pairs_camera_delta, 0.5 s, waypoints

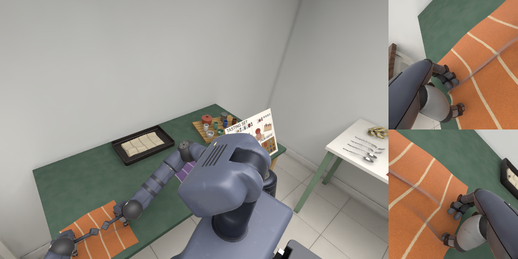R -326 415 992, -7 80 59, -66 -48 58, 34, tips 15 23 125, 25 73 126, 6 70 125, -10 40 66, -21 39 59. L -487 482 881, -7 80 59, 60 51 -62, 34, tips 15 -23 125, 24 -74 126, 7 -72 126, -10 -40 66, -21 -39 59. Base. Camera 1760, 7 -80 -59

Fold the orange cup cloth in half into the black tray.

R: position x=+0 y=+4 z=+3 rotation rx=+1.5 ry=-0.7 rz=+1.2 grip=-1 thumb thumb_x=+0 thumb_y=+1 thumb_z=+0 index index_x=-1 index_y=-3 index_z=-1 middle middle_x=+1 middle_y=+2 middle_z=+1 ring ring_x=+0 ring_y=+0 ring_z=-1 little little_x=+0 little_y=+0 little_z=+0 | L: position x=+1 y=+4 z=+3 rotation rx=+1.1 ry=-0.4 rz=+0.6 grip=-1 thumb thumb_x=+0 thumb_y=+0 thumb_z=+0 index index_x=+0 index_y=+3 index_z=+0 middle middle_x=+0 middle_y=-2 middle_z=+1 ring ring_x=+0 ring_y=+0 ring_z=+0 little little_x=+0 little_y=+0 little_z=+0 | base forward=+0 left=+0 turn_left=+0.0
